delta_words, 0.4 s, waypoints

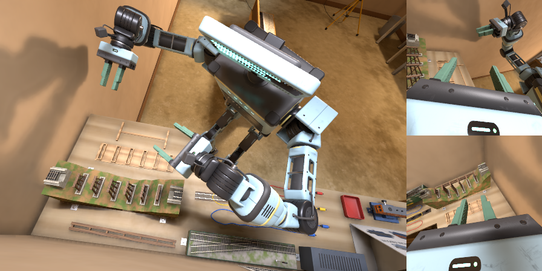R -235 522 450, -26 58 -77, -95 1 33, 30. L -26 507 259, -72 26 65, 60 -24 76, 77. Base. Camera 837, 13 87 47, 99 -15 0

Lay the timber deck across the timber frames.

R right 0 L left 69 down 69 near 48 tipnear 7 ccw 13 tipright 8 B500500500
